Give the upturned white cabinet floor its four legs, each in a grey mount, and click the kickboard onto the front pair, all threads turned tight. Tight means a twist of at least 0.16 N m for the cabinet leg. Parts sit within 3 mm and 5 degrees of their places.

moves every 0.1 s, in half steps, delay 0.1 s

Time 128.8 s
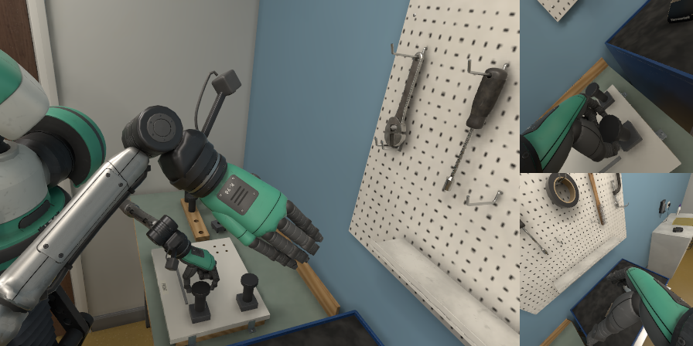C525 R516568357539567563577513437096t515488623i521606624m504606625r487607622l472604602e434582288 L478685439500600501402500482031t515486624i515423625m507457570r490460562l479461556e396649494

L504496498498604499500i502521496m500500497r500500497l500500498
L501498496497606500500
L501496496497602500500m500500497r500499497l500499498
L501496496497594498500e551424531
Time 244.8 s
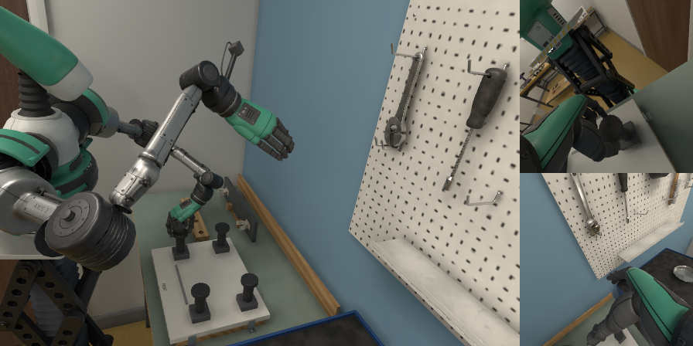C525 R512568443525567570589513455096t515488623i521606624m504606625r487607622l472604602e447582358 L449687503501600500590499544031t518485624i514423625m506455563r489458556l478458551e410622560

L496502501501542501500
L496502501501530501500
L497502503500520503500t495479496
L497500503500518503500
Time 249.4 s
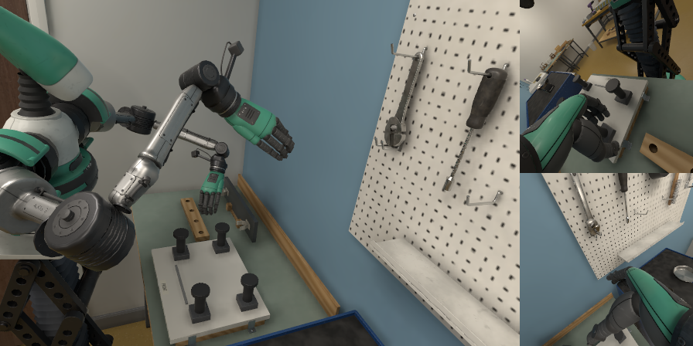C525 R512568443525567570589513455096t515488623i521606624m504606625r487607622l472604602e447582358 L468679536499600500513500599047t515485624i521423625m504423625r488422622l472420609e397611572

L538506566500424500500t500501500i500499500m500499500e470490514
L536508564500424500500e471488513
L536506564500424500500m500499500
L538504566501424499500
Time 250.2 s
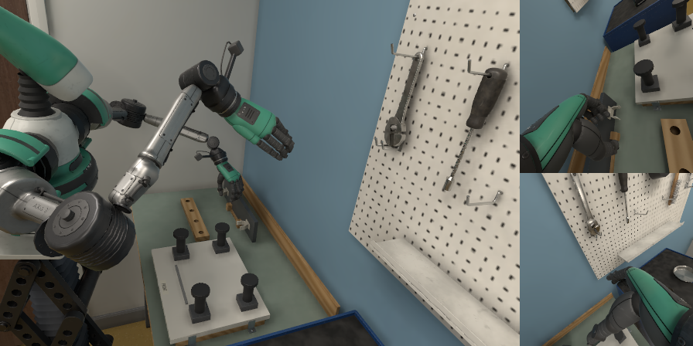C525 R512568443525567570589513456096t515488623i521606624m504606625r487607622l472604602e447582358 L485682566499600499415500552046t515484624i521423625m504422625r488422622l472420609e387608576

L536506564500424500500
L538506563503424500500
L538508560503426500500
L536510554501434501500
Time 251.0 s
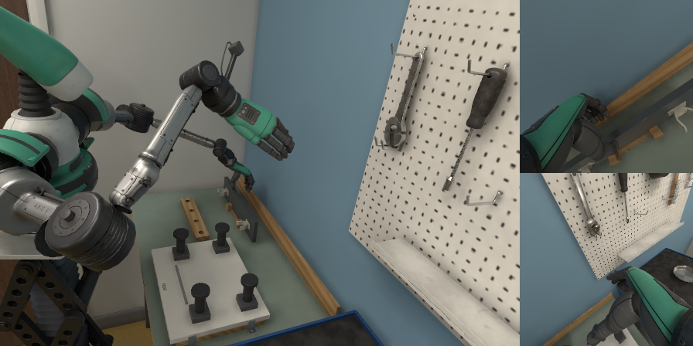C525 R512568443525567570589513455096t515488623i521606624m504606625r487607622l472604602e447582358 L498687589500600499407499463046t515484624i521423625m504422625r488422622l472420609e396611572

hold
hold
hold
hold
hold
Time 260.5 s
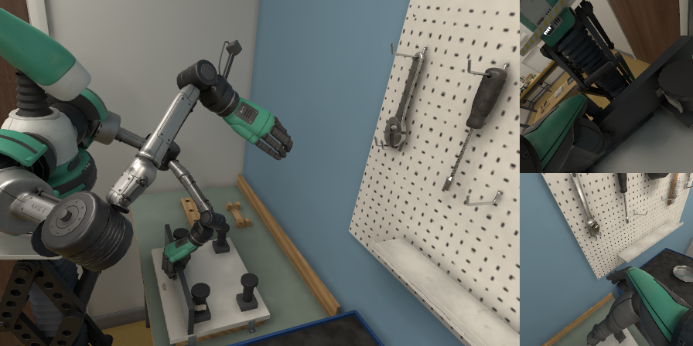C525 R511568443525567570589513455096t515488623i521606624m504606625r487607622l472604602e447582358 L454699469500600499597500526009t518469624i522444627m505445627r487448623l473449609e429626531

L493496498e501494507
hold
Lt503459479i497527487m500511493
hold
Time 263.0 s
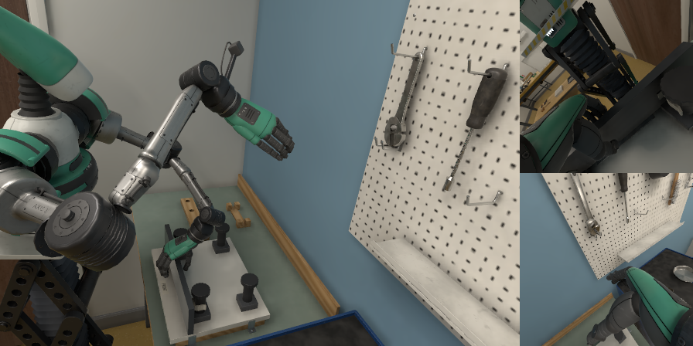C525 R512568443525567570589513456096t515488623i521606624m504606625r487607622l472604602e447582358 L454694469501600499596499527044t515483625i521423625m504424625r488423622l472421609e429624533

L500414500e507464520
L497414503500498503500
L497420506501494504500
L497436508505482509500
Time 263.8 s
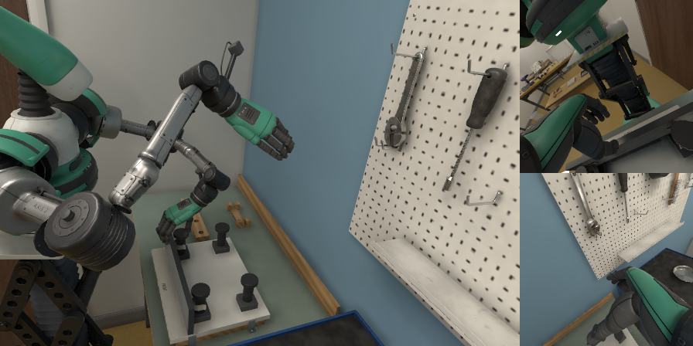C525 R512568443525567570589513456096t515488623i521606624m504606625r487607622l472604602e447582358 L453664471492600505588505548044t515483625i521423625m504424625r488423622l472421609e430614541

L495458513509466513500e493480522
L495458513511466512500
L495458513511466512500
L496458514509466513500
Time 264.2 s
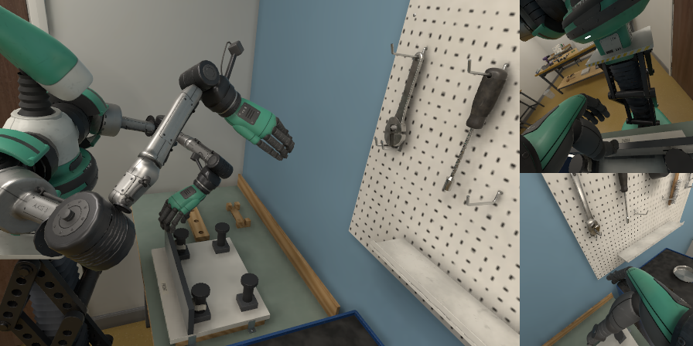C525 R512568443525567570589513456096t515488623i521606624m504606625r487607622l472604602e447582358 L451655474481598509572507569044t515483625i521423625m504424625r488423622l472421609e428610546

L496460514509466513500
L495460513509468513500
L496458514509466513500
L496458514511466512500
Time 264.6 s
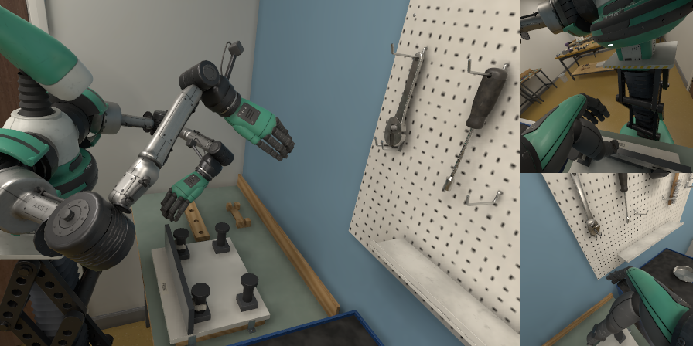C525 R512568443525567570589513456096t515488623i521606624m504606625r487607622l472604602e447582358 L450646477469595510551508586044t515483625i521423625m504424625r488423622l472421609e425607551

L496458514511466512500
L496458514509466513500e482474527
L494460514509468513500e482476525
L495464513509470513500
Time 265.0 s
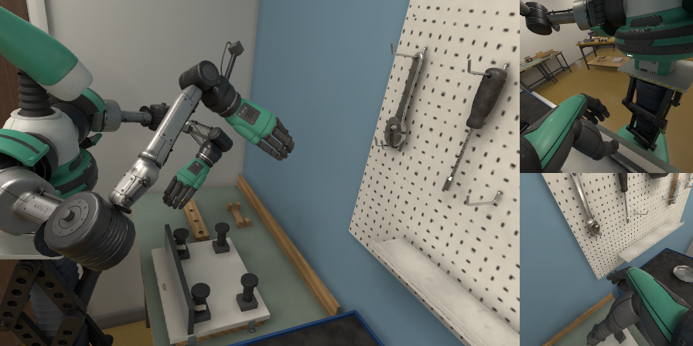C525 R512568443525567570589513456096t515488623i521606624m504606625r487607622l472604602e447582358 L449637480458590507526505596044t515483625i521423625m504424625r488423622l472421609e421603557

L497468511508474509500
L498478507507482507500
L498486504504490504500
L500492503501496501500
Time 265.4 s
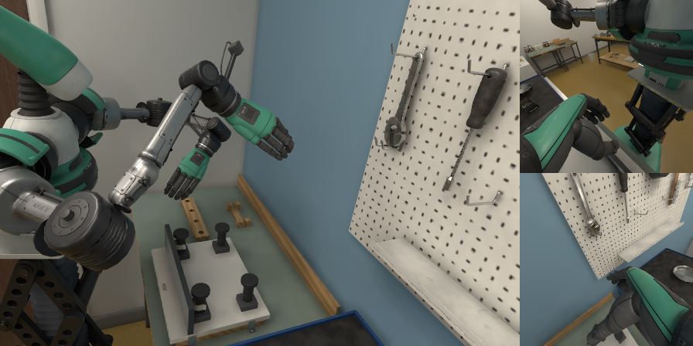C525 R512568443525567570589513455096t515488623i521606624m504606625r487607622l472604602e447582358 L448631482451587504509500600044t515483625i521423625m504424625r488423622l472421609e418600561

hold
hold
hold
hold
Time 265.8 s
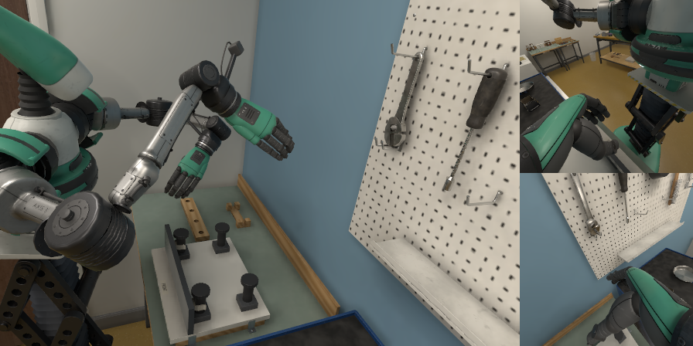C525 R512568443525567570589513455096t515488623i521606624m504606625r487607622l472604602e447582358 L448630482451587504508500600044t515483625i521423625m504424625r488423622l472421609e418599561

hold
hold
hold
hold
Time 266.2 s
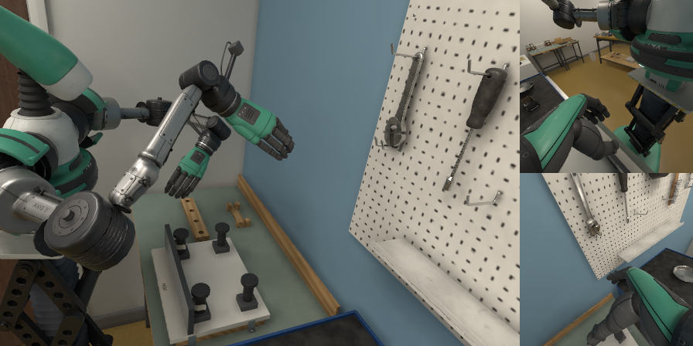C525 R512568443525567570589513455096t515488623i521606624m504606625r487607622l472604602e447582358 L448630482451587504508500600044t515483625i521423625m504424625r488423622l472421609e418599561

done
